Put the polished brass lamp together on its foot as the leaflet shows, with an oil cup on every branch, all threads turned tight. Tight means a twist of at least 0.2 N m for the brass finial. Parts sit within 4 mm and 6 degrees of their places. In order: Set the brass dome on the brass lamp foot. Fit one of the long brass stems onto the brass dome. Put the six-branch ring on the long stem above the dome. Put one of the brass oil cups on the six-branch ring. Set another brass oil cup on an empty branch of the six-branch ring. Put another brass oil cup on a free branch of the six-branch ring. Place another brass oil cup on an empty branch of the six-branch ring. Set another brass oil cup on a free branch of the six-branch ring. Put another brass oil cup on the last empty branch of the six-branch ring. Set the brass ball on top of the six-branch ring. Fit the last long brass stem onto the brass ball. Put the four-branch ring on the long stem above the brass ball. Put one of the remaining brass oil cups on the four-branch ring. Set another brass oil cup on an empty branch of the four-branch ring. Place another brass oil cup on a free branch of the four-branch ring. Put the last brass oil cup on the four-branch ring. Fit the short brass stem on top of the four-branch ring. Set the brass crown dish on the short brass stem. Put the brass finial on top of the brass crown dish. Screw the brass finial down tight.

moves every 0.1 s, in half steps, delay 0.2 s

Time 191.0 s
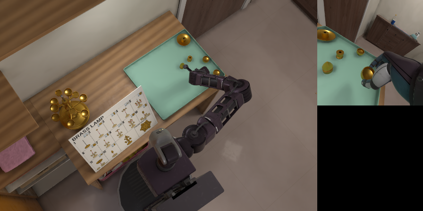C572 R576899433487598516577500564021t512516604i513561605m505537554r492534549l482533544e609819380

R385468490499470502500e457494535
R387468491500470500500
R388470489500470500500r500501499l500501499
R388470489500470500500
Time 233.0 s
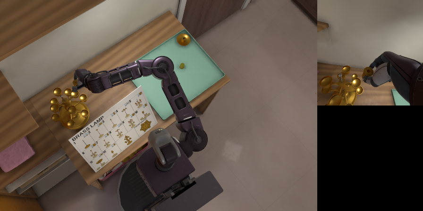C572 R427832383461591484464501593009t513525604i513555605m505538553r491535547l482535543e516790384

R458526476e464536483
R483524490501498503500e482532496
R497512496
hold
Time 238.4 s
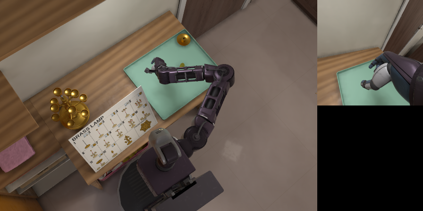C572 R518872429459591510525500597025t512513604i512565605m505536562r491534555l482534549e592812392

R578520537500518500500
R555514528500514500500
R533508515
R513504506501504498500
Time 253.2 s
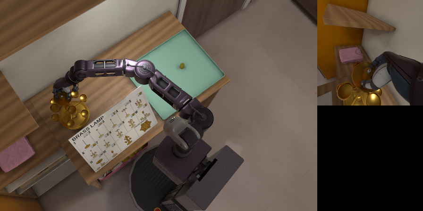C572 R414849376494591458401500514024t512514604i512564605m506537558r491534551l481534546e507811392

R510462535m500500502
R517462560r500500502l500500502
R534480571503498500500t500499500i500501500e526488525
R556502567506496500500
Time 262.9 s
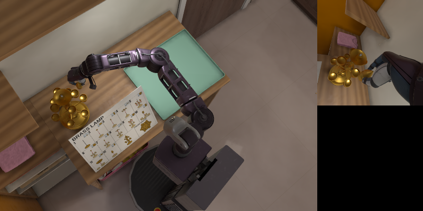C572 R431833385501600500400501500012t513521605i513553605m506538552r492535548l482534544e519804404

R433506464
R461520477
R484524491
hold
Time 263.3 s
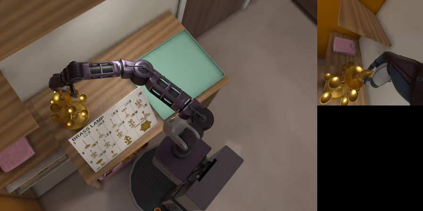C572 R415832376500600499400500502012t513521605i513553605m506538552r492535548l482534544e504801388

hold
R501498498
hold
hold
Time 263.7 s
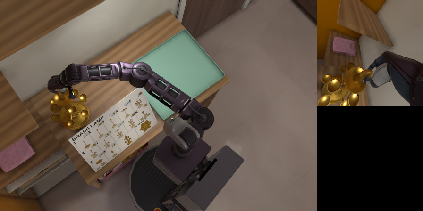C572 R414835375500600500400500502012t513521605i513553605m506538552r492535548l482534544e502803386

hold
R503498497
R504498498
R504498498501500498500
hold
R501498496
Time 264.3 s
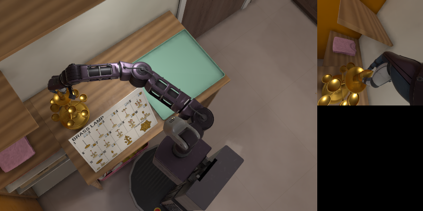C572 R414835376500600500400500502012t513521605i513553605m506538552r492535548l482534544e502803386

hold
Rt501519494i503483494r500501499l500501499
R500500497
R498502496
R497504497
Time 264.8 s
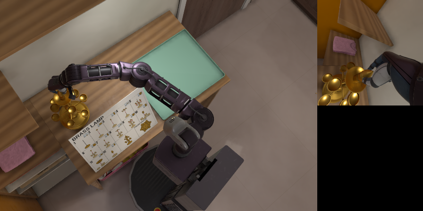C572 R414835376500600500400500502012t512521605i513553605m506538552r492535548l482534543e502803386

R498506499
R500508497
R503508497
R503508497
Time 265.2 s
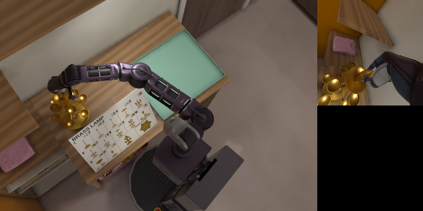C572 R413836375500600500400500502012t512521605i513553606m506538552r492536547l482535543e502804385

R501508498
hold
R500498497
hold
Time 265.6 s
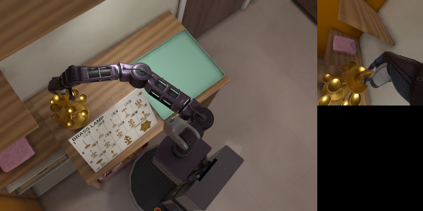C572 R413838375500600500400500502012t512521604i513553606m506538552r492536547l482535543e502805386

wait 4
Rt502518494i503484494r500501500
Rt501509498i501492498
R500496497t500499500i499500500r500499500
R503498497t500498500i499503500r500499500
R504504495t500496500i500504500
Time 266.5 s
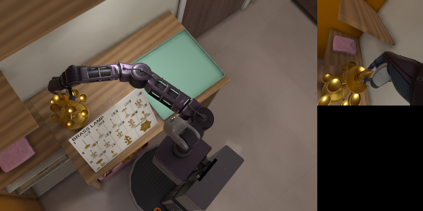C572 R413838375500600500400500502013t512520604i513553606m506538552r492536547l482535543e502805386

Rt500494500i500509500m500499502r500500501l500500501
R503502497t500497500m500499506r500499503l500499502
Rt501500500i500504500m499499507l501499505
Rm499499506r500499506
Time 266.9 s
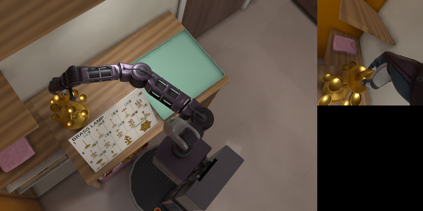C572 R414838375500600500400500502021t512515605i513560606m506537554r492535548l481535543e502805386

Rm500500504
Rm500500502
Rm500500502r500500502l500500501e504482501
Rm500500501l500500501e507466501
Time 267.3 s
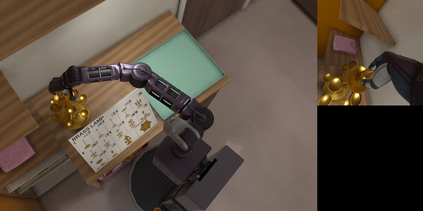C572 R414838375500600500400500502021t513516605i513563606m505536561r492534554l482534548e502805386

Rl500500501e504462498
Rr500500501l500500501e504466495
hold
hold
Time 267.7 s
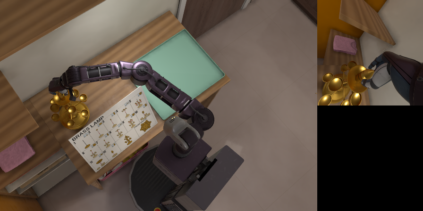C572 R414838375500600500400500502021t513516605i513563606m505536562r492534555l482534549e503800386

Rl500499501
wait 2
R500498497500484500500
R500498497500468500500t500505500i500493500
R501500498500450500500
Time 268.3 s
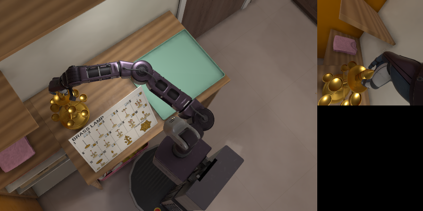C572 R414838375500600500400500502021t513516605i513563606m505536562r492534556l482533550e503798386

R501500498500440500500t500505500i500493500
R500500497499448502500t500504500i500495499
R501500496499466502500t499500500
R501498496502490501500t500506499i501492498r500500499l500500499
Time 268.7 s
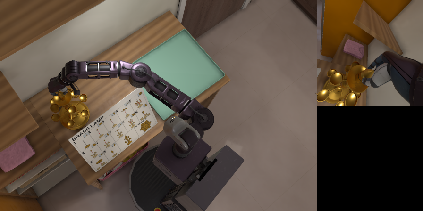C572 R414838375500600500405500470014t513520605i513557606m505536562r492534556l482533550e501802384

R501498498503510500500t500513496i502487496m500500498r500500497l501500498
R501498498501538498500t501516495i503485495m500500497e517482523
R501498498500562500500l501501498
R501498498500582500500t502516496i502485496m500500497r500500498l501500498
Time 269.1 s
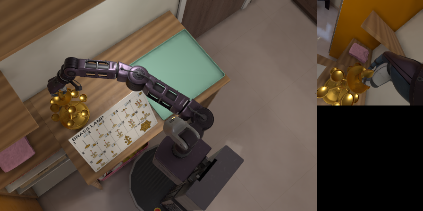C572 R414838375500600500408500460012t513521605i513554605m505536562r492534555l482533549e500803382

R501498498500592500500i501485495m500500497r500500498
R501498496500598500500r500500498l500500498
R500498497502598501500m500500497r500500498l500500498e475490458
R500496497502596501500
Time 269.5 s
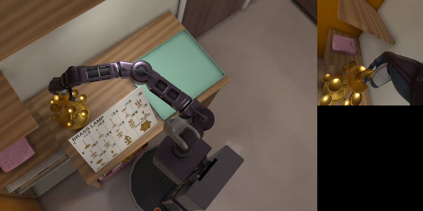C572 R414838375501600500401501513011t512522604i513554606m506536558r492534552l483533547e503796385

R501498498499590502500t503512497i502488496l500500499
R501498496500568500500t501504499i501496499m500500501l500500501
R501498496500538500500t500499500i500501500r500500501
R503498497500496500500t500497500i500503500
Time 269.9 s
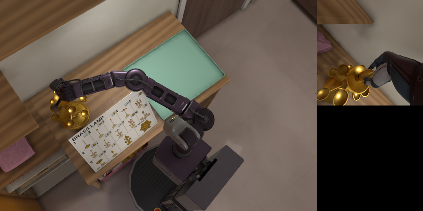C572 R414838375500600500431500572011t512521604i513554605m506536555r492534550l483533545e497795374

R503498497500460500500t501495500i500505500m500500501
R501500498500428500500t501495500i500507500m500500502r500500502l500500501
R501500498498408499500t501498500i500505500m500500504r500500503
R501500498498398499500i500502500m500500505l500500501
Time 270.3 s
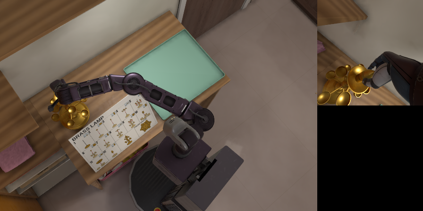C572 R414838375500600500433500574016t511518604i513557606m506536556r492534551l482533546e497795374

R501498498499396502500t501506500i500494500m500500505r499500503l500500503
R501498498499396502500i500494500l500500503
R501500498499402502500t500505500i500494500
R501502496499422502500t500504500i500495500
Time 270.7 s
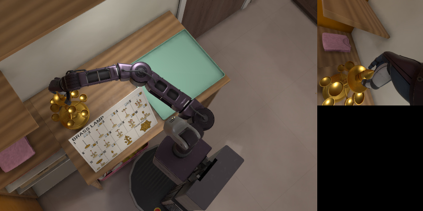C572 R414838375501600500401501513019t512517604i513561606m506536561r492533554l482533548e502800386

R501502496499448502500t500503499i501495498m500500499e476502469
R501500496500480500500t500509498i501490497m500500498r500501498l500500498
R500498497503508500500t501515496i502486495m500500497r500500497l501500498
R501498498501538498500
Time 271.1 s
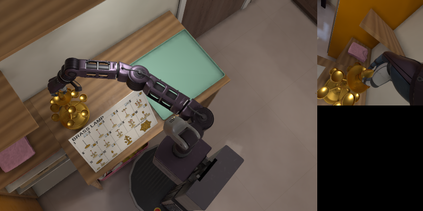C572 R414838375500600499409500459013t513521605i513556606m506536563r491533555l482533550e499804382

R501498498500562500500t501516496i502486496m500500497r500500498l501501498
R501498498500582500500r500500498
R501498498500592500500m500500497r500500498l500500498
R500498497502598501500t502514496m500500497r500500498l500500498
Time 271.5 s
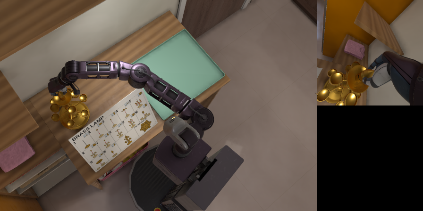C572 R414839375501600500402501480011t512522604i513554605m506536559r491534553l482533548e502802385

R500498497502598501500
R500498497500596503500m500500497r500500498l500500498
R500496497499590502500t502511497i502489497m500500498l500500499
R500496497500568500500t501504499i501496499m500500501r500501500
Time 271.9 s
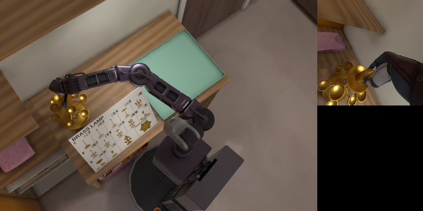C572 R414838375500600500416500554011t512522604i513555605m506536556r492534550l482534545e499795378

R501498496501538498500t500499500i500502500r500500501l500500501
R503498497500496500500t501498500i500504500
R503498497500460500500t501496500i499505500
R503498500500428500500t501495500i500505500m500500503r500500502l501499502
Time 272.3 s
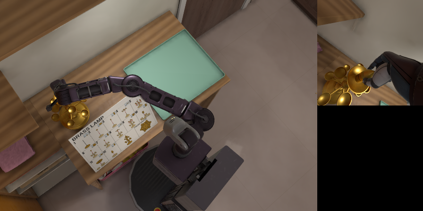C572 R414838375500600500443500582013t511520604i513555605m506536556r492534550l482534544e495796370

R501500498498408499500t501498500m500500504l501499502e539506568
R501500498498398499500m499500505l501499502
R503500497499396502500t500506500i500495500m499500504r500500504l500500504
R501498498499394502500
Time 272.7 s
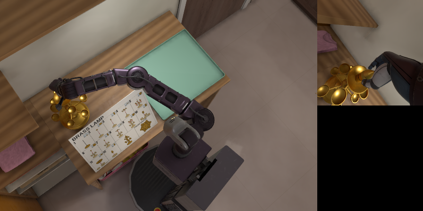C572 R414838375501600500413500549020t512516604i513561605m506536558r492534552l482533546e500796381

R501498498499400502500i500495500
R498500496499422502500t500504500i500494500
R498500496499448502500t500503499i500495499
R501500496500474500500t500509498i501491497m500500498r500500498l500500498
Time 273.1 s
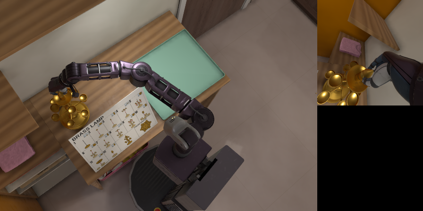C572 R414838375500600500404500471013t513521604i513557606m505536562r492533555l482533550e500804384

Rt500516495i502487495m500500497l501500498
Rr500500497
R501500498500500500500t500516496i502487496m500500497l501500498
R500498497t500515496m500500497r500500498
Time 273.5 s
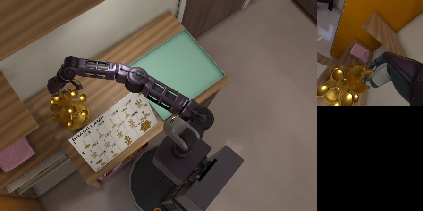C572 R414838375500600500411500455011t513521604i513555605m505536561r492534554l482533549e499805381

Rr500500498l500500498
Rm500500497r500500498l500500498
R500498497500504500500e505492504
R500498497500510500500m500500498r500500498l500500498
